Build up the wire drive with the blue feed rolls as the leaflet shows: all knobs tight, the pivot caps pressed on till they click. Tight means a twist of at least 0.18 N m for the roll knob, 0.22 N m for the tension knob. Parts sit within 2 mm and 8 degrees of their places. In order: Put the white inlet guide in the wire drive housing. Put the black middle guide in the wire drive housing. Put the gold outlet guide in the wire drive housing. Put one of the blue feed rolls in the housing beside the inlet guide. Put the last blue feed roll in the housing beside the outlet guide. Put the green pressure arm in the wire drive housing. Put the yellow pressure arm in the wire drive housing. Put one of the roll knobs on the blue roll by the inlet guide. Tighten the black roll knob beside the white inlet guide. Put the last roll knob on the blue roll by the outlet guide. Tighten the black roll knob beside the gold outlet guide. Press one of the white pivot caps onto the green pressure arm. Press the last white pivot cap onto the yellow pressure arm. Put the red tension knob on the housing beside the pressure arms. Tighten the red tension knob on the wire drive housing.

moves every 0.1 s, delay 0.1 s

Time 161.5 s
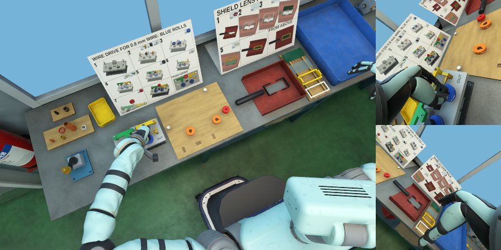C572 R632657339500600500458500591080t513490603i518589604m503589605e692662294 L456718310499600499482499402009t513475604i513444605m506463553e444648219

L500499499500549499500
L501498500500553499500
Re500499500 L501498500500553498500e499526535
L502498499500547499500t500489497i501512497e501530534
L502499499500529499500t500497499i500503499
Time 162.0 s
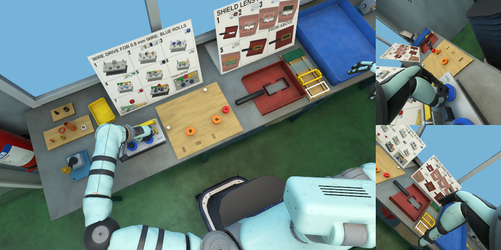C572 R631658339500600500458500591080t513490603i518589604m503589605e692662294 L456718310500600500411500455009t514475604i513444605m506463553e442661229

L501499499500512500500t500501500i500499500e501513513
Li501498500
Lt499501500
Lt499502500i500498500
Li500498500
Li500499500
